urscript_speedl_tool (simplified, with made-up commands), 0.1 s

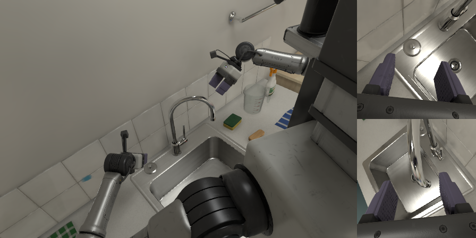R 105 571 767, -66 68 -32, -27 18 95, 64. L -244 733 551, 10 73 68, 99 0 -15, 61. Base. Camera 1853, -7 69 72, 100 10 0

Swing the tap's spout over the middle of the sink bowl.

right: speedl(in_tool([0.000, 0.000, 0.000, 0.00, 0.00, 0.00]), a=5)
right: rq_move(81)
left: speedl(in_tool([-0.073, 0.000, 0.211, 0.08, 0.05, -0.11]), a=5)
left: rq_move(99)
set_base([0.000, 0.000, 0.00])
